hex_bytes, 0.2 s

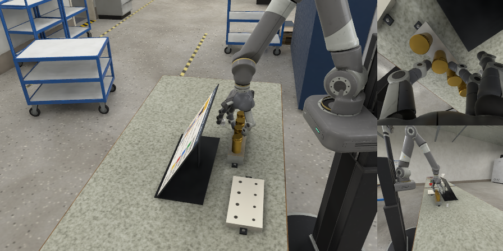R 196 736 1140, 0 100 0, -58 0 82, 39, tips 0 -33 176, 30 94 176, 0 29 178, -30 99 175. Base. Camera 854, -1 54 84, 100 2 0

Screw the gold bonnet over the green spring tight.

8078018007FD7FF358B478007F48018008527D380080C80180084D7CC800800800
